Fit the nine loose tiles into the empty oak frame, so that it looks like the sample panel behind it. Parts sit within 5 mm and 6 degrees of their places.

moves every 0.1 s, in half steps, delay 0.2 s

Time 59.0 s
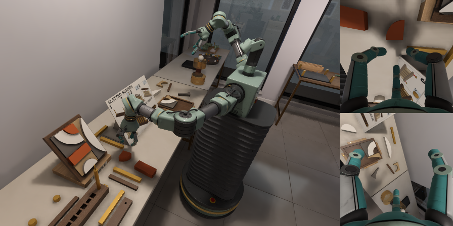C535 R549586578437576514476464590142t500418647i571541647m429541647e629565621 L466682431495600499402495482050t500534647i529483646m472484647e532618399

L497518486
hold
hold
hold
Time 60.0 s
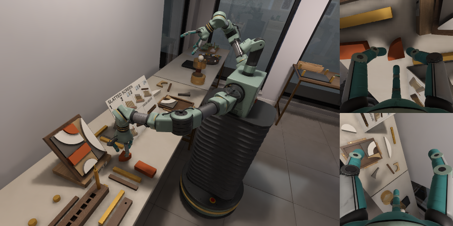C535 R549586578437576514476464590142t500418647i571541647m429541647e629565621 L463690423500600500400500505050t500534647i529483646m472484647e529619401

L502496502
hold
hold
L504506502500502500500
L504516502
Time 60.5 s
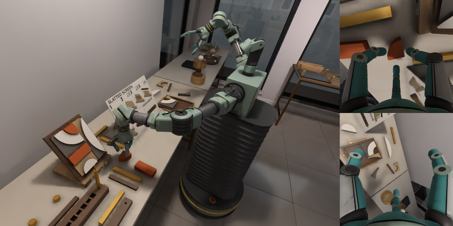C535 R549586578437576514476464590142t500418647i571541647m429541647e629565621 L463690423500600500400500505050t500534647i529483646m472484647e529618401

L504526502
L504532500t500495500i497502501m503502500
L504528500t500494500m504502500
L504522500t500494500i496502500m504502500
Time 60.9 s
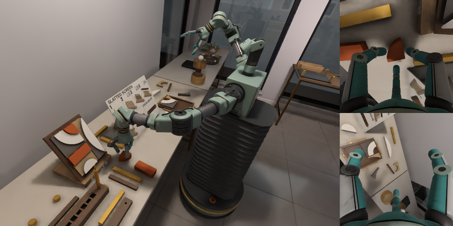C535 R549586578437576514476464590142t500418647i571541647m429541647e629565621 L463693423500600500400500506050t500533647i529483646m472484647e529619402

Lt500494500i495503500m504502500
L502504502t500500499i495503500m504502500
Lt500498499i498501499m502501499
Lt500495498i494504497m506503498
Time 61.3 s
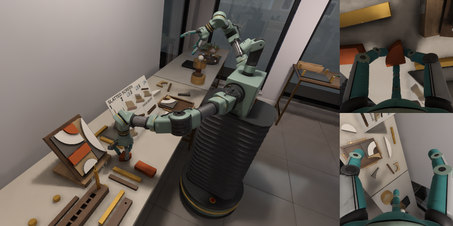C535 R549586578437576514476464590142t500418647i571541647m429541647e629565621 L463697423500600500400500506040t500526647i525485647m475486647e529620402

Lt500493498i492504496m507504497
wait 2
Lt500495499i493505498
L504496500
L504494500
L504484500
L502468502
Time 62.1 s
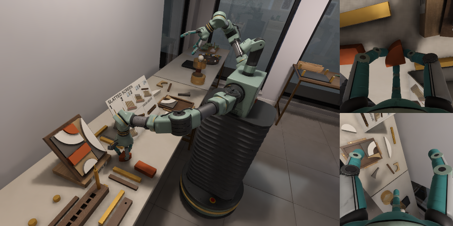C535 R549586578437576514476464590142t500418647i571541647m429541647e629565621 L463697423500600500400500506038t500526647i525486646m476486646e528620402

L502438502
L502416502
L504426500
L504454500
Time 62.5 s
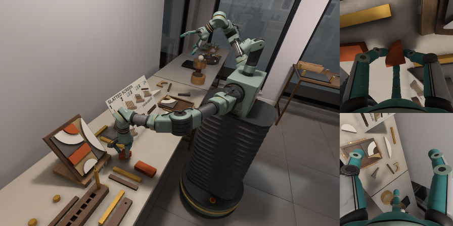C535 R549586578437577514476464590142t500418647i571541647m429541647e629565621 L463691423500600500400500506038t500526647i525486647m476486646e529620402

hold
hold
hold
hold
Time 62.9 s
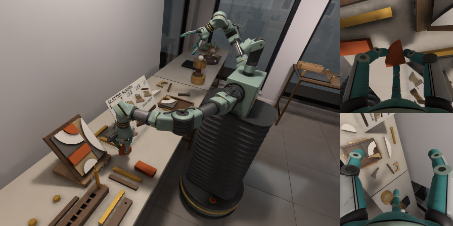C535 R549586578437576514476464590142t500418647i571541647m429541647e629565621 L463684423500600500400500506038t500526647i525486647m476486646e530618401

L516490531
L531486564
L548486599500502500500i492504497m506503498
L555488618e491490513
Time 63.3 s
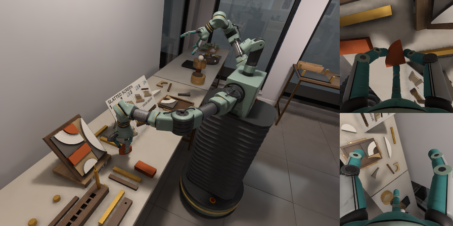C535 R549586578437577514476464590142t500418647i571541647m429541647e629565621 L464684426500600500400500506038t500526647i525486647m476486646e530618401

L560492630500502500500e484486521
L560494632500502500500e476482530
L562496632
L562496632502502500500
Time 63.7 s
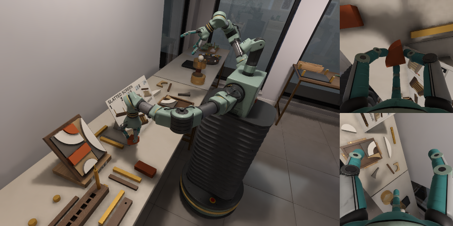C535 R549586578437576514476464590142t500418647i571541647m429541647e629565621 L472683445500600500400500507038t500526647i525485646m476486646e529616402

L562496632502502500500
L562496632502504500500
L562496632
L562496632
